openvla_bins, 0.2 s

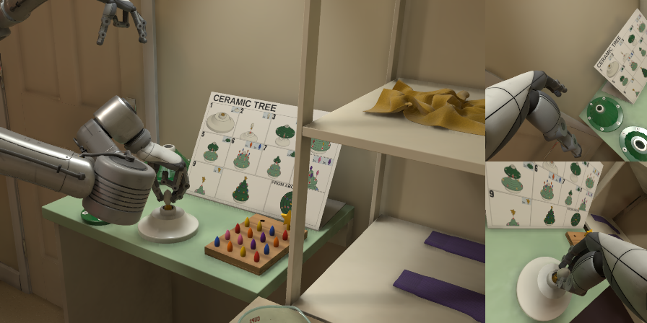R -181 82 1334, -3 93 37, 99 -2 15, 14, tips 16 34 134, 26 66 135, 7 64 135, -11 47 60. L -335 -340 1537, -3 93 36, -82 18 -54, 104, tips 9 10 133, 26 -112 135, 6 -113 135, -11 -44 72. Base. Camera 655, 2 -93 -36

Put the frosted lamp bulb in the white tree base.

128 128 128 128 129 129 0 128 128 128 128 128 128 128 128 128 128 128 128 128 128 128 128 128 128 255 128 128 128 128 128 128 128 128 128 128 128 128 128 128 128
